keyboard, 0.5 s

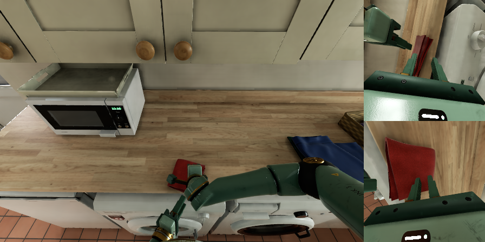R 40 611 284, -6 77 63, -1 -63 77, 18. L 3 653 184, 48 23 85, 0 97 -26, 38. Base. Head 0 46. Camera 1584, 0 72 70, 100 0 0

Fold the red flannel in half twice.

R> d28 r3 s40 i11 q5 j5 z10
